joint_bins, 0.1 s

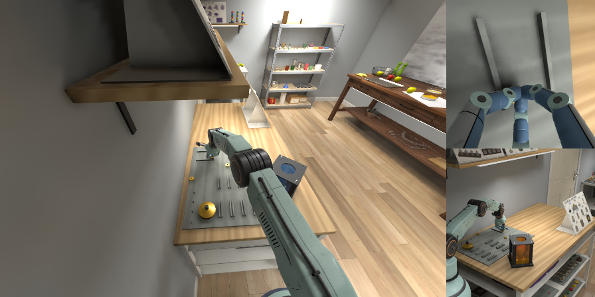R joints -16 68 42 1 41 56, 760 226 38, 39 14 -91, 71 -67 20, 0, tips 0 -6 146, 6 4 147, -6 4 147. Torso joints 312. Base. Head -5 41. Camera 52 203 712, 75 -6 -66, -8 -100 0

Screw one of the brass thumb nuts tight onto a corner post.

130 126 133 130 126 124 0 128 128 128 128 128 128 128 128 128 128 128 128 128 128 128
